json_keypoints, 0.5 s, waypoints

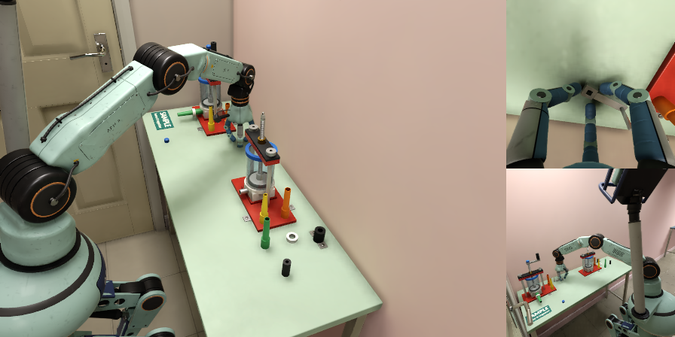R 541 355 22, 1 0 -100, 32 95 1, 34, tips 0 -25 146, 21 12 146, -22 12 146. Base. Camera 158 -691 741, 31 73 -60, 93 -36 3
{"arm": {"points": [540.1, 354.8, 142.4, 532.5, 329.9, 22.2, 549.5, 380.6, 22.5], "thumb": [0.0, -24.7, 146.3], "index": [21.3, 12.2, 146.3], "middle": [-21.8, 12.3, 146.3]}, "base": [0.0, 0.0, 0.000]}

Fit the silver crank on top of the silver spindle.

{"arm": {"points": [540.1, 354.9, 134.1, 532.6, 330.0, 13.9, 549.6, 380.8, 14.3], "thumb": [0.0, -24.8, 146.3], "index": [21.3, 12.3, 146.3], "middle": [-21.9, 12.3, 146.2]}}
